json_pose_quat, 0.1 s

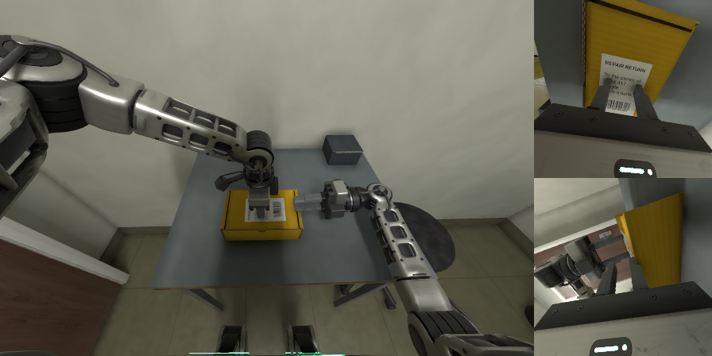R 398 -88 892, -2 99 -13, -8 -13 -99, 23. L 397 17 880, 4 -1 -100, 100 1 4, 40. Base. Head 0 48. Camera 118 0 1310, 67 0 -74, 0 -100 0
{"right": {"position": [0.398, -0.088, 0.892], "rotation": [0.660, -0.751, 0.023, 0.032], "gripper": 0.023}, "left": {"position": [0.397, 0.017, 0.880], "rotation": [0.018, 0.703, 0.711, 0.010], "gripper": 0.040}, "base": [0.000, 0.000, 0.000], "head": [-0.001, 0.837]}

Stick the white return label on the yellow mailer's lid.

{"right": {"position": [0.399, -0.088, 0.888], "rotation": [0.656, -0.754, 0.026, 0.032], "gripper": 0.024}, "left": {"position": [0.397, 0.050, 0.878], "rotation": [0.015, 0.703, 0.711, 0.013]}}
